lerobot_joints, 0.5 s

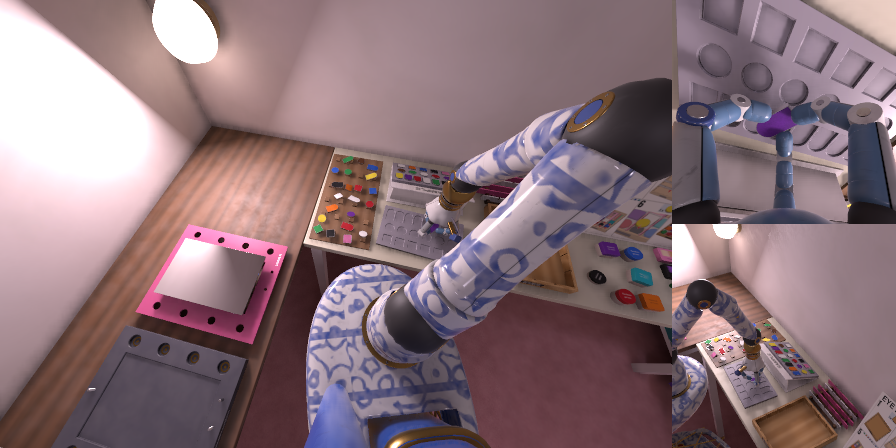R joints 60 29 30 131 -30 28 -66, 344 -186 31, -1 1 -100, 49 87 0, 24, tips 0 -22 133, 15 8 132, -18 11 133. Torso joints 474. Base. Camera 6 145 720, 49 -4 -87, -9 -100 0
{"j1.pos": 60.0, "j2.pos": 28.6, "j3.pos": 30.2, "j4.pos": 130.7, "j5.pos": -30.5, "j6.pos": 28.1, "j7.pos": -66.2, "grip.pos": 17, "thumb_x.pos": 0.0, "thumb_y.pos": -22.1, "thumb_z.pos": 132.7, "index_x.pos": 14.8, "index_y.pos": 7.9, "index_z.pos": 131.9, "middle_x.pos": -18.0, "middle_y.pos": 10.8, "middle_z.pos": 132.9, "t1.pos": 473.7, "forward.pos": 0.0, "left.pos": 0.0, "turn_left.pos": 0.0}

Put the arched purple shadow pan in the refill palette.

{"j1.pos": 70.6, "j2.pos": 36.0, "j3.pos": 36.9, "j4.pos": 123.4, "j5.pos": -40.3, "j6.pos": 33.6, "j7.pos": -100.9, "grip.pos": 7, "thumb_x.pos": 0.0, "thumb_y.pos": -16.1, "thumb_z.pos": 128.7, "index_x.pos": 14.8, "index_y.pos": 6.9, "index_z.pos": 131.9, "middle_x.pos": -11.8, "middle_y.pos": 2.2, "middle_z.pos": 127.7, "t1.pos": 473.7, "forward.pos": 0.1, "left.pos": -0.1, "turn_left.pos": 0.0}
